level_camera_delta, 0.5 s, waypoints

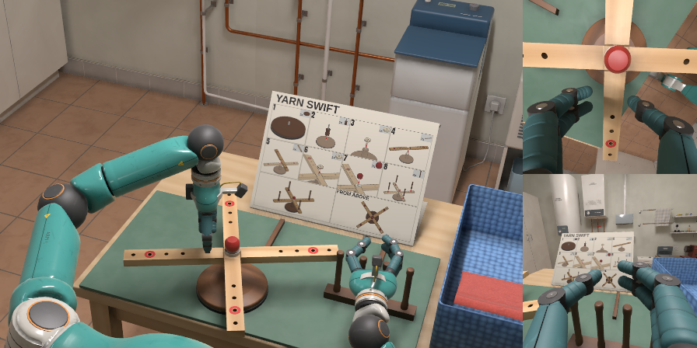R 254 1024 1238, 16 -9 98, 99 -3 -17, 21, tips 0 -19 146, 12 18 146, -12 18 146. L -91 1067 1309, 0 100 0, 5 0 -100, 46, tips 0 32 146, 12 -31 147, -12 -31 147. Base. Camera 1225, 1 57 82, 100 -2 0

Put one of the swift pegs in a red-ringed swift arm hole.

R522524492492508506501t500499500i500500501m500501501 L502500500500500500501t500500500i500500500m500500500 B500500500
